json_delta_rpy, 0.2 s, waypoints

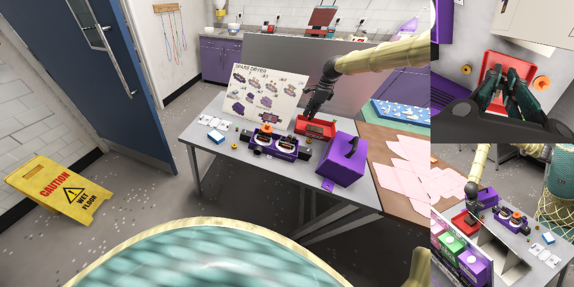R 860 -365 912, -2 1 -100, 97 -25 -2, 13. Base. Camera 129 14 1362, 68 13 -73, 18 -98 0

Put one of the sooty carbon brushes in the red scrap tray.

{"arm": {"position": {"x": 32.9, "y": -28.0, "z": -14.6}, "rotation": {"roll": -0.3, "pitch": -0.6, "yaw": 0.0}, "grip": 0.06}}
